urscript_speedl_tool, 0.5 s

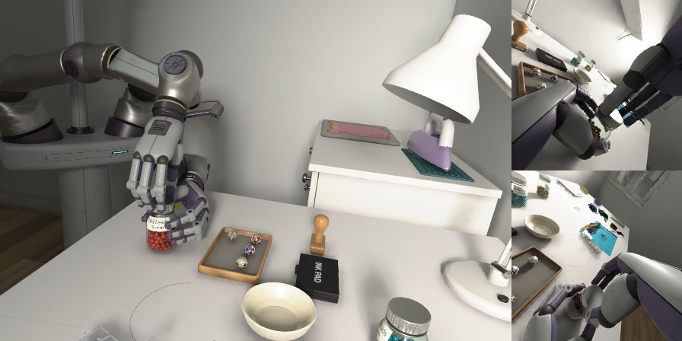R -150 271 625, 0 100 0, -15 0 -99, 44, tips 16 21 137, 25 81 138, 5 83 138, -14 78 134. L -154 319 622, -54 20 -82, -83 -2 55, 48, tips 16 -19 137, 25 -82 138, 6 -84 138, -15 -87 134. Camera 374, 3 31 95, 100 -9 0

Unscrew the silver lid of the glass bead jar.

speedl(in_tool([0.001, 0.001, 0.000, -0.01, -0.01, -0.83]), a=5) # right
rq_move(193) # right
set_thumb([0.002, 0.041, -0.015]) # right
set_index([-0.002, -0.029, -0.008]) # right
set_middle([0.000, -0.020, -0.005]) # right
set_ring([-0.001, -0.006, 0.000]) # right
speedl(in_tool([0.000, 0.000, 0.000, 0.00, 0.00, 0.00]), a=5) # left
rq_move(176) # left
set_thumb([0.000, 0.000, 0.000]) # left
set_index([0.000, 0.000, 0.000]) # left
set_middle([0.000, 0.000, 0.000]) # left
set_ring([0.000, 0.000, 0.000]) # left
